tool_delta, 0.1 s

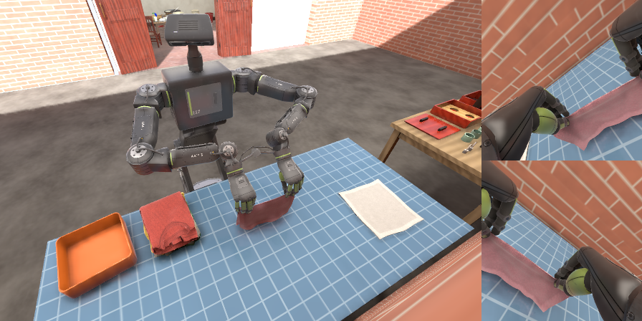R 30 676 476, 8 99 -15, 43 -17 -89, 0, tips 15 37 126, 21 50 126, 4 51 126, -12 47 121, -28 49 109. L 184 676 546, 7 99 -14, -44 16 89, 0, tips 15 -39 126, 22 -53 126, 3 -51 126, -13 -47 121, -28 -49 109. Base. Camera 1607, 0 68 74, 100 0 0

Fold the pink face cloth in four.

R500499500500500500501t505536483i498480491m501490495r500500500l500501500 L499500500t504464482i497518492m501511494r500500500l500500500 B500500500
